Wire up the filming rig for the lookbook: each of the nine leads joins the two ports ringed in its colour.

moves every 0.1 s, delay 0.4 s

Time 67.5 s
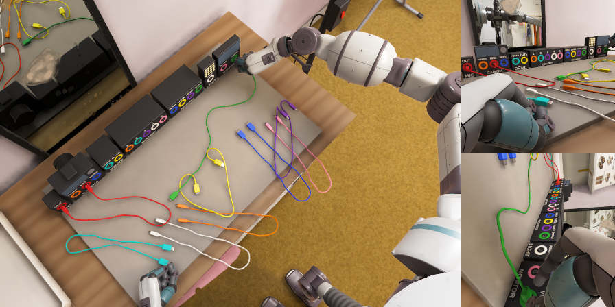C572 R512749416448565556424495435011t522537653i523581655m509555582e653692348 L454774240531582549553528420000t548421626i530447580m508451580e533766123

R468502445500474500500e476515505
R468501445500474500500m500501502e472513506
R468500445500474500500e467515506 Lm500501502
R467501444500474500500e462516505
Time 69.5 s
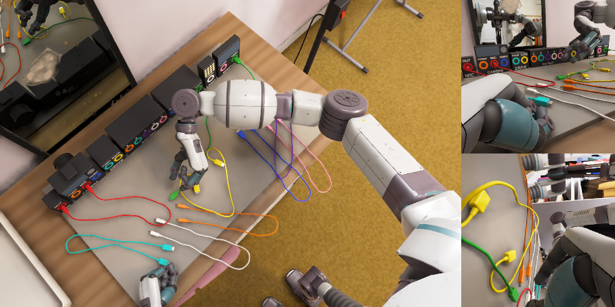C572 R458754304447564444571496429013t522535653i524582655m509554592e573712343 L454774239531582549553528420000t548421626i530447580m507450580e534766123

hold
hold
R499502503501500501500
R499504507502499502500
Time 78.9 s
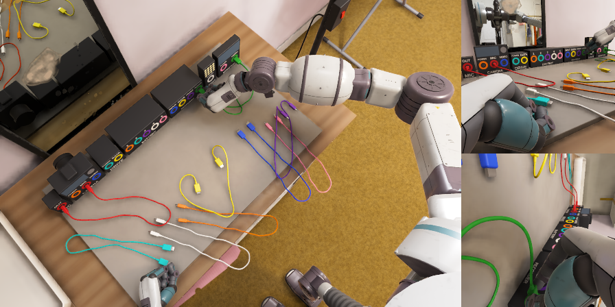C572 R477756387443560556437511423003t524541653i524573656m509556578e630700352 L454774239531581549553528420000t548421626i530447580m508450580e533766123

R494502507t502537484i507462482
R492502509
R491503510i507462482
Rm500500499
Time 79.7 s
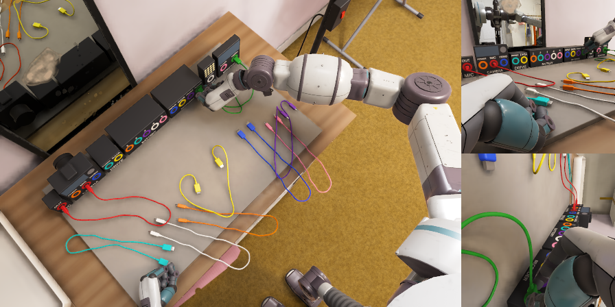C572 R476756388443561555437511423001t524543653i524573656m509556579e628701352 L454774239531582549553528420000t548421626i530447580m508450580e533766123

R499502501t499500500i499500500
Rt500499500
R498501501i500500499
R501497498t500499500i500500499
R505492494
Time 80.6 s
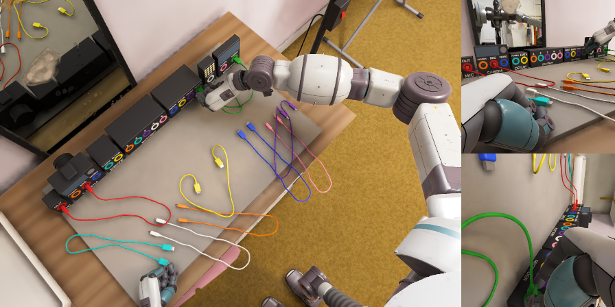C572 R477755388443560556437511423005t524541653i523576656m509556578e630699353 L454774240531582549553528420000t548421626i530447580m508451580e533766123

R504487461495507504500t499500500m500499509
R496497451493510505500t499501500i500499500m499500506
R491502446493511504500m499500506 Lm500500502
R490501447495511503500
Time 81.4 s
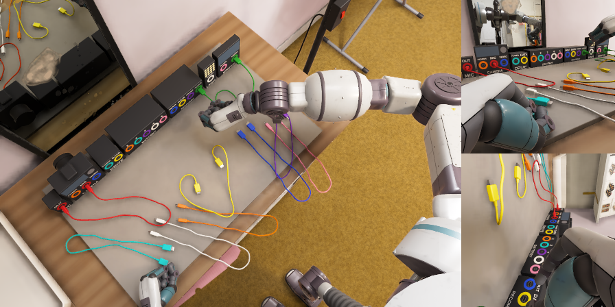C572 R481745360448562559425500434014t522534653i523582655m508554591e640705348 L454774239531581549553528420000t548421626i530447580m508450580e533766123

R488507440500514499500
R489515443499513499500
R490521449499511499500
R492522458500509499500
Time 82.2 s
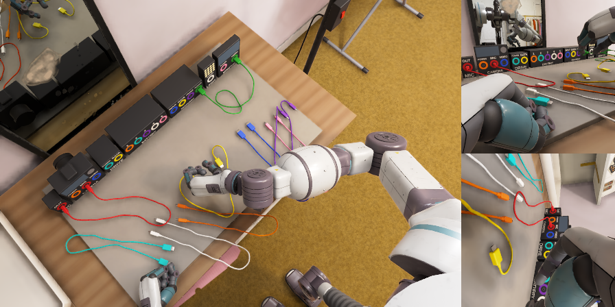C572 R475751313472565571406497466013t522534653i523582655m508554592e614747321 L454774239531582549553528420000t548421626i530447580m508450580e534766123

hold
hold
Lm500501502
R498503500t500499500i500501500
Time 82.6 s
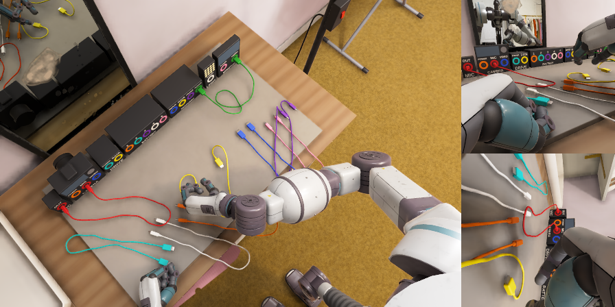C572 R474755304477565573404497472013t522534653i523582655m508554592e610752314 L454774239531582549554528420000t548421626i530447580m507450580e534766123

R498508500 Lm500502502
R498512500500500501500
R498515500
R498515500
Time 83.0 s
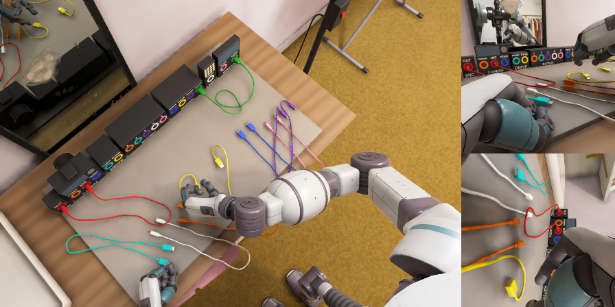C572 R473756304477565573404498472014t522534653i523582655m508554592e610752314 L454774239531582549554528420000t548421626i530447580m507450580e534766123

R498514500 Lm500501502
R499514500
R499512500
R499509500
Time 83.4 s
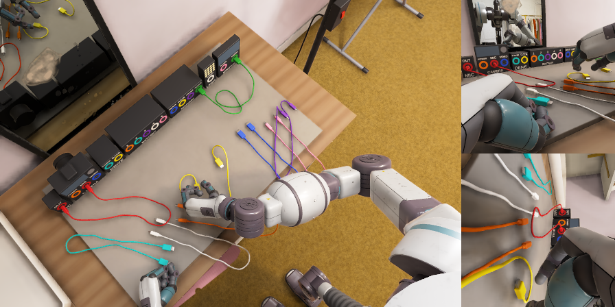C572 R473761304477565573404497472015t522533653i523583655m508554593e612753312 L454774240531582549553528420000t548421626i530447580m507451580e533766123

hold
hold
hold
Rt501504500i500496500 Lm500500502
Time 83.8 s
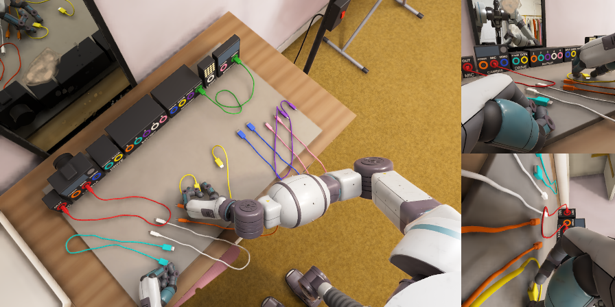C572 R473766304477564573404497472015t520533653i523583655m508554593e613754311 L454774239531582549553528420000t548421626i530447580m508451580e533766123

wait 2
Rt501504500i501494500
hold
Rt501504501i501493500 Li500501500
R499503502t501504500i501492499
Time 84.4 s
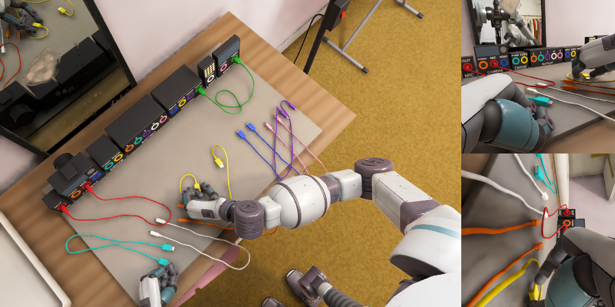C572 R473766304476564573404496472012t520535653i523582655m508554593e614754311 L454774239531582549553528420000t548421626i530447580m508450580e533766123

Rt501505500i501491499
R499502502t501506500i501490499
R500497502 Lm500501501
R500490502t501500500i501494499e495496508
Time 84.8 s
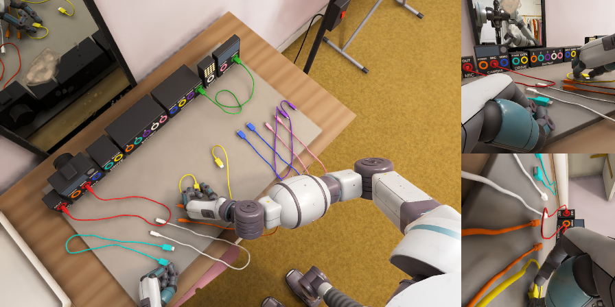C572 R473765304476564573404496472008t520538654i523580656m508554593e614754311 L454774239531582549553528420000t548421626i530447580m508450580e533766123

R499485503499498499500t501508497i501491497m500500499e496492513
R499486505498495498500t502513496i502488496m500499496
R501491511496489497500t501511497i501491497
R503495517494483496500t501511497m500500496 Lm500502502
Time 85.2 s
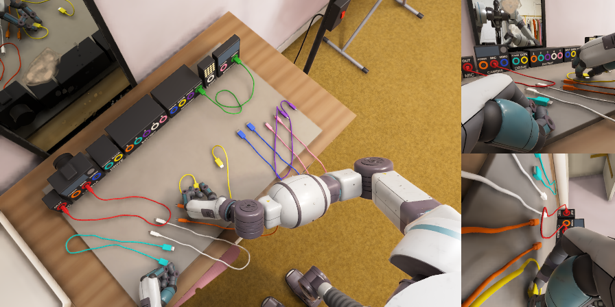C572 R473763304476564573404496472004t521540654i524575656m508554593e613754312 L454774239531582549553528420000t548422627i530448580m508450580e533766123

R505497523493479496500t501513496i502489496m500500496
R505497525492477495500t502515496i502486496m500500496
R505498524492476495500t502516495i502484495m500500496
R504498523493477496500t503518494i503482494m500500496 Lm500501502
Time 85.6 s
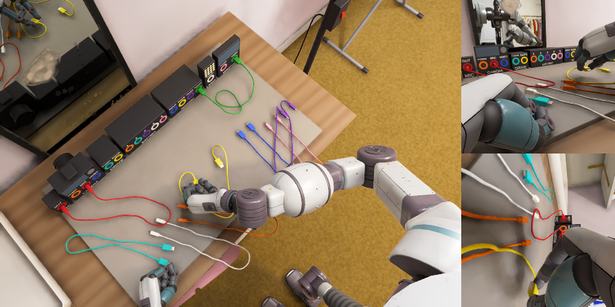C572 R474759308468569565409498458002t521541653i524574656m508553589e617745323 L454774239531581549553528420000t548422627i530448580m508450580e533766123

R504499523494479497500t503519494i503481493m500500496
R503500524496479497500m500500496
R503500524497478497500t502518494m500501497 Lm500500502
R503500525497478497500t503518494
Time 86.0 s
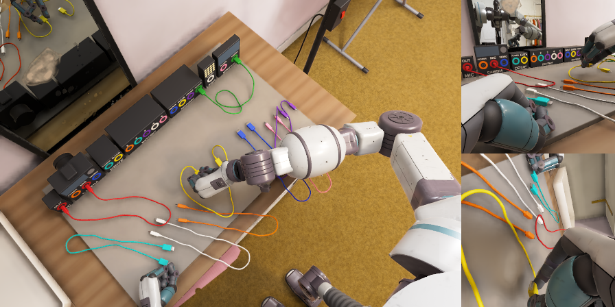C572 R476758316454576545428498430001t521542653i524574656m509554584e625722342 L454774240531582549553528420000t548422627i530448580m508451580e533766123

R503501525498477498500
R503502525499476500500m500501499
R503502526499474501500
R503502529500472502500
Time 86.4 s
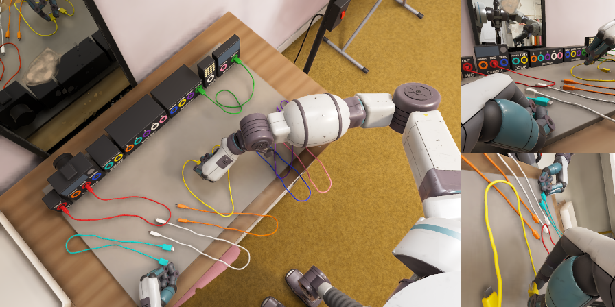C572 R477758325446580526454498411002t521542653i524574655m509555580e627706351 L454774239531582549553528420000t548422627i530448580m508450580e533766123

R503504531500470505500
R504506531499470507500
R504507531498471508500
R503508530498472509500
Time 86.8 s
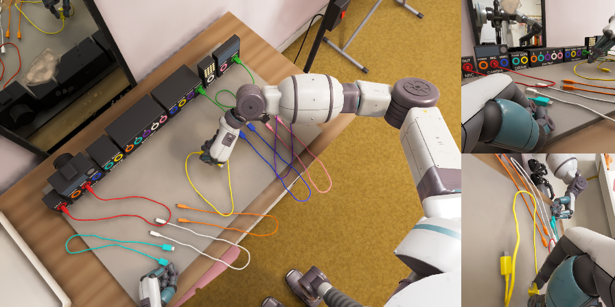C572 R479757336438578503490496401002t521542653i524574655m509556579e622706351 L454774239531582549553528420000t548422627i530448580m508450580e533766123

R506510528498476508500e466500500
R512510526498482506500e476497501
R518510522499489504500e492497501
R522512517500495501500
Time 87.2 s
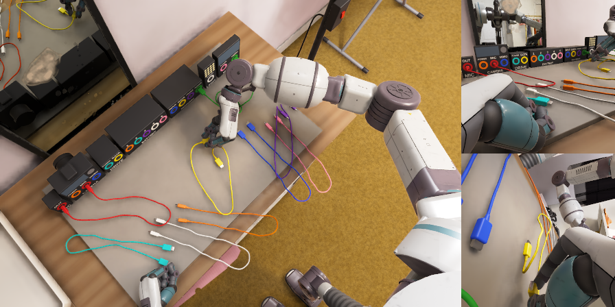C572 R482759347433569473533496406002t521542653i524574655m509556579e609709351 L454774239531582549553528420000t548422627i530448580m508450580e533766123

R519512513t503515495i502485495
R513511508t502510497i502488496
R506509504t501508498i501490497
Ri502490497
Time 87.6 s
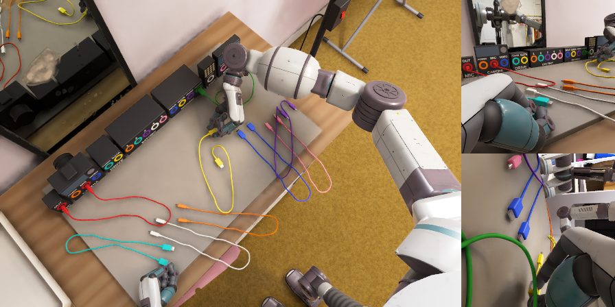C572 R489762356434563459550497414002t521542653i524574655m509556579e604709351 L454774239531581549553528420000t548422627i530448580m508450580e534766123

Rt501510498i502489497
Rt502512497i502487496
R499503501t502514496i502485495
Rt502511497i502488496m500500501
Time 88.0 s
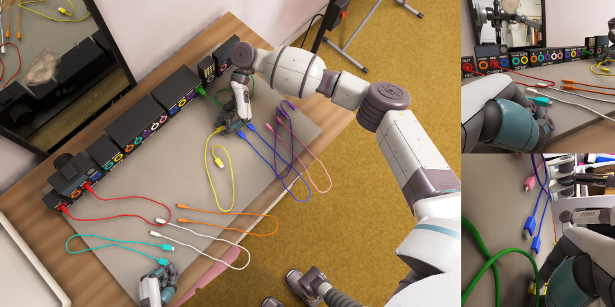C572 R493765358434563459550497414003t521541653i524574655m509556579e606709351 L454774239531581549553528420000t548422627i530448580m508450580e533766123

Rt501502498i500498498m500501504
Rt501492500i499509499m500499511
Rt501490500i499511500m500499512
Rt500490500i498512500
Rt501491500i499510500m500499504 Lm500501502
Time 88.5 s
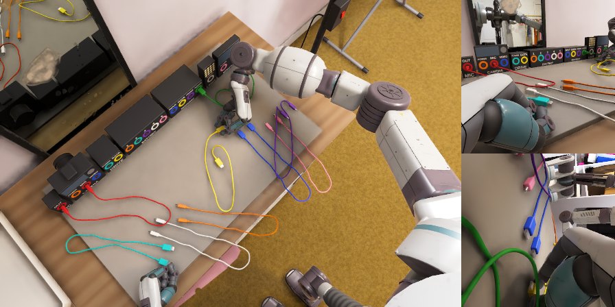C572 R493765358434563459550497414004t521541653i524574655m509556580e606709351 L454774239531581549553528420000t548422627i530448580m508450580e533766123

Ri499507500m500500502
Rt502495501i500501500
Ri500498500
Ri500497500
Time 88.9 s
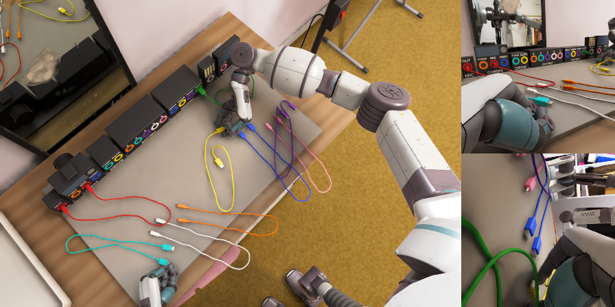C572 R493765358434564459550497414018t520532653i522586654m509554592e607709351 L454774239531581549553528420000t548422627i530448580m508450580e533766123

R498497500
R497490500t502498501
R496485500500501500500t501501500i500499500
R497483499500504500500t499503500
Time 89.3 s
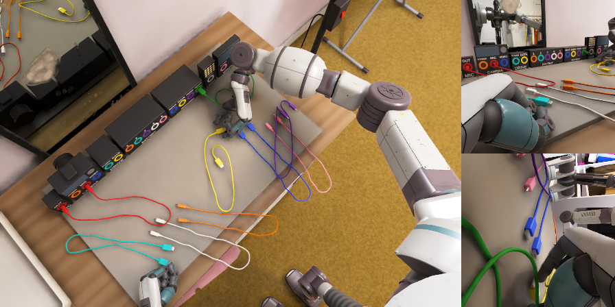C572 R493765358434564460550497414021t520529653i522587654m509554593e607709351 L454774239531581549553528420000t548422627i530448580m508450580e533766123

R499487497500510500500
R500493496499517500500e534498500
R501497497499524500500t500501500
R501497496499528500500
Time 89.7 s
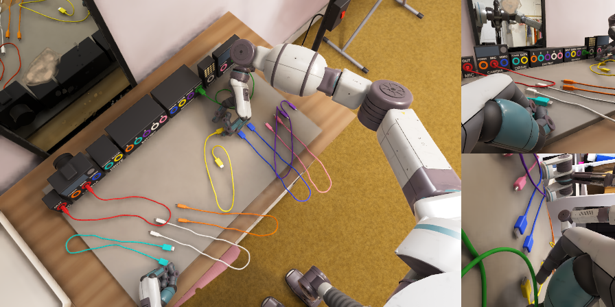C572 R492760358433564462548497412021t522528654i522586655m509554593e609708351 L454774239531581549553528420000t548422627i530448580m508450580e533766123

R500497495500530501500
R500497495500531501500e548493493
R499498495500531501500e543489494
R499499495500530501500e536487495
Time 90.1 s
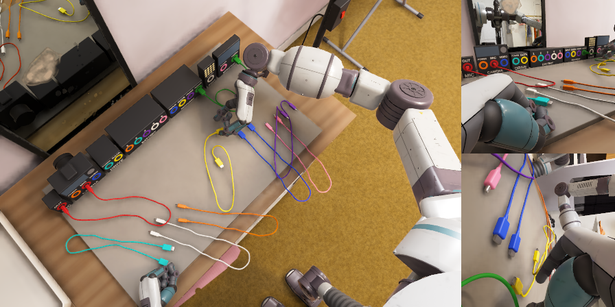C572 R492757358425565485517497402019t521530653i522586655m509554593e626707350 L454774239531581549553528420000t548422627i530448580m508450580e533766123

R498500495499527501500e528486497
R498500496499524501500e519484500
R498500497500521501500e512480504
R498501497500518501500
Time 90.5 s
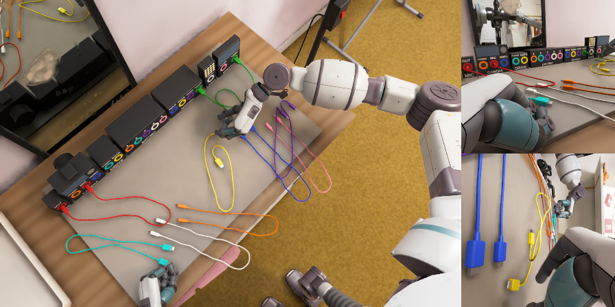C572 R492756357426565520472498404019t521530653i522586655m509554593e643703348 L454774239531581549553528420000t548422627i530448580m508450580e533766123

R498501497500515501500
R497501497500513500500e502504498
R497500497500512500500e502518492
R497501497500513500500
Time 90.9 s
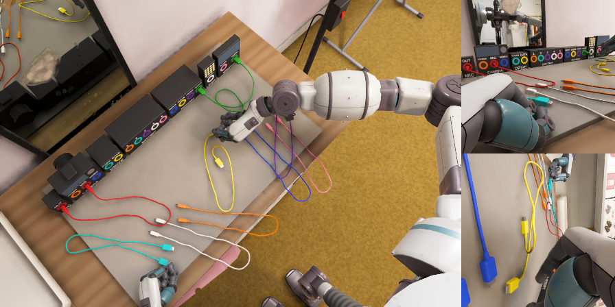C572 R492756357436565542443497418019t521530653i522586655m509554593e649695349 L454774239531581549553528420000t548422627i530448580m508450580e533766123

R496501498500516500500e500539482
R496501498500519500500e497547477
R496501499500521500500
R495500499501524500500
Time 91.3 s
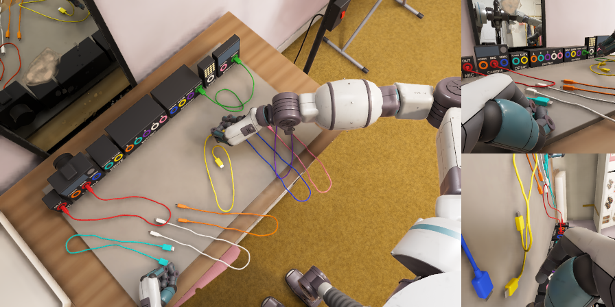C572 R492756356445565553429497430019t521530653i522586655m509554593e650701346 L454774239531581549553528420000t548422627i530448580m508450580e533766123

R494501498501528500500
R494501498501531500500
R494501499501532500500
R494501499501532499500
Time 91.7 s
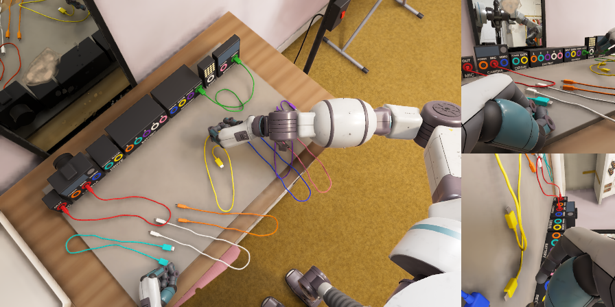C572 R491756356463565567411497454019t521530653i522586655m509554593e646721336 L454774239531581549553528420000t548422627i530448580m508450580e533766123

R493501499501532499500
R493501499501531499500
R493502499501531499500
R493501500500531499500e440517477
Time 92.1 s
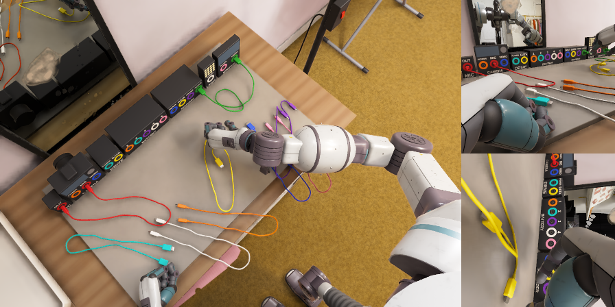C572 R491756356496565576400496498019t521530653i522586655m509554593e629744322 L454774239531582549553528420000t548422627i530448580m508450580e533766123

R492501500500531498500e440510481
R492501501500531498500e441505482 Lm500502502
R493502501500530498500
R494501501500526499500
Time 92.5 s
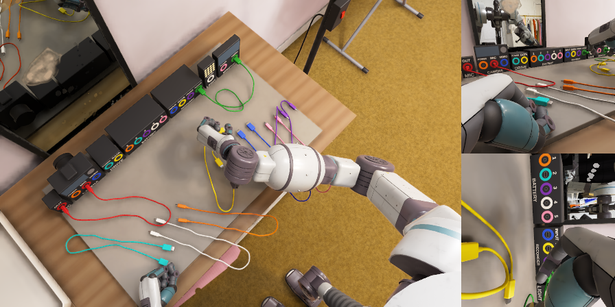C572 R491756357530566569410496543019t521530653i522586655m509554593e605755310 L454774239531581549553528420000t548422627i530448580m508450580e533766123

R495501501500521499500 Lm500501502
R496501501500515498500
R496501501500510498500
R497501501500505499500
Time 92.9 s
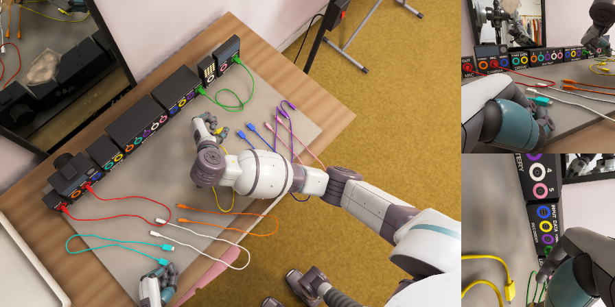C572 R490756357557566550436497577019t521530653i522586655m509554593e583756303 L454774240531582549553528420000t548422627i530448580m508451580e533766123

Lm500500502
R499501499
R499500499500500500500
R498501500t500502500
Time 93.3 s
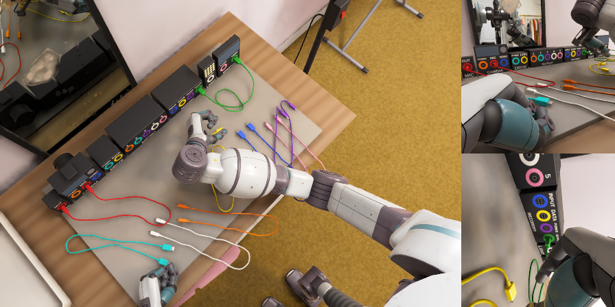C572 R490756357565565540450497586019t521530653i522586655m509554593e574755301 L454774240531582549553528420000t548422627i530448580m508451580e533766123

R498504500500502500500
R497507498500505499500t501507498i501495499m500500499
R497511497500508499500t500501500i500498500m499500500
R496514497500509499500t500504499i500497499m500500499
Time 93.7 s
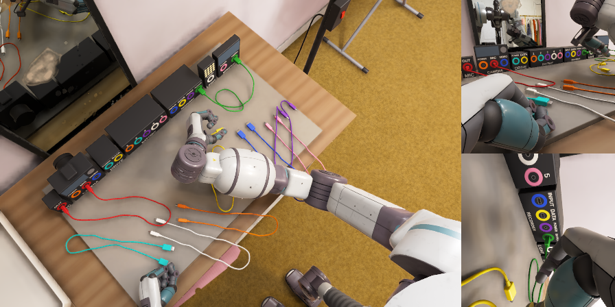C572 R490756357565565540450497586019t521531653i522586655m509554593e574755301 L454774239531582549553528420000t548422627i530448580m508450580e533766123

R497515498500506500500t500508498i501493498m500500497
R497515499501503500500t500499500i500500501m500500501
R499514500t500502500i500498500m500499500
R499513500t499494502i499504502m500500502
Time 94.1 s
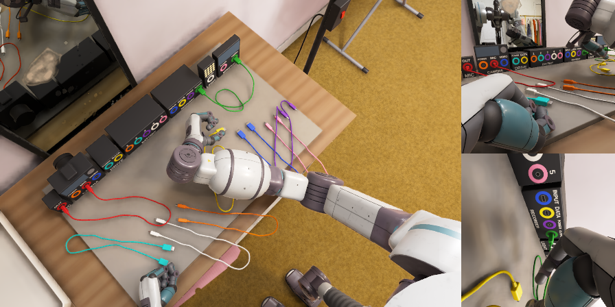C572 R489760355569564533459498591014t522534653i523583654m508554592e570755299 L454774239531582549553528420000t548422627i530448580m508450580e533766123

R499509500
hold
Rt501496500
Rt502496500i500502500
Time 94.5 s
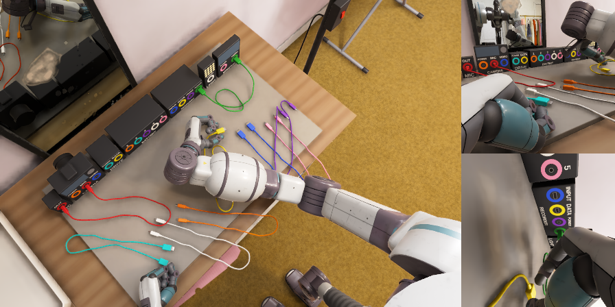C572 R489765355570564531462497592010t522537653i523581654m508554592e570756297 L454774239531581549553528420000t548422627i530448580m508450580e533766123

Rt502500500i500499500
Rt502504501i501495500
Rt501504501
R499502501t501505500i501494500
Rt501507500i501492500
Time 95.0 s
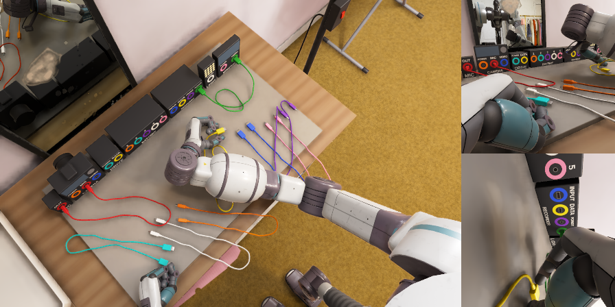C572 R489766355570564531462497592014t520534653i523582655m509554593e570756296 L454774239531581549553528420000t548422627i530448580m508450580e533766123

Rt501507499i501492499
Ri501491499
Rt501505500i502489499
Rt500499500
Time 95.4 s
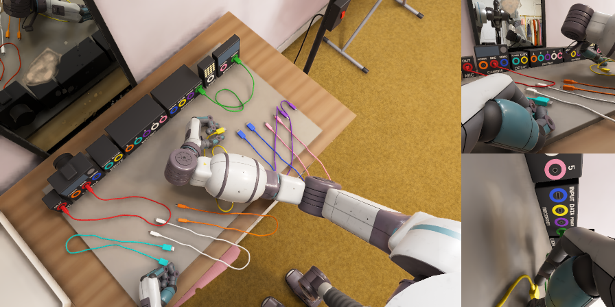C572 R489766355570564532462496592008t520538653i523580656m509554593e570756296 L454774239531582549553528420000t548422627i530448580m508450580e533766123

Rt501506498i502488496m500500499
Rt502515495i503481493m500500496
Rt503524491i505474489
Rt503522492m500500496
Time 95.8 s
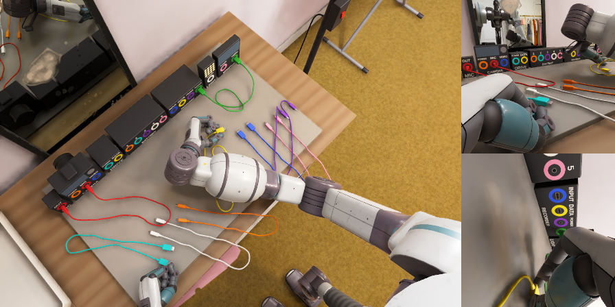C572 R489765355570564532461496592003t521542654i523577657m509554593e570756296 L454774239531581549553528420000t548422627i530448580m508450580e533766123

Ri505473490m500500496
Rt503521493m500500496 Lm500501502
Rm500500496
hold
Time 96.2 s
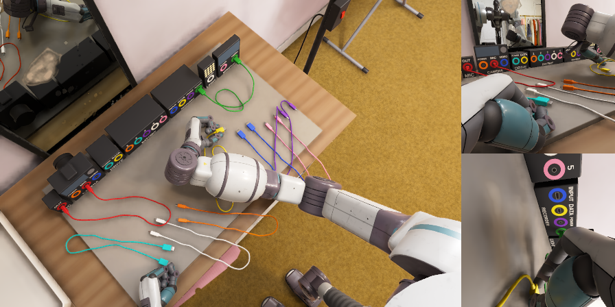C572 R489765355570564532462496592000t521544652i524576656m509554589e570756297 L454774239531581549553528420000t548422627i530448580m508450580e533766123

Rm500500496
hold
Rm500500496
hold
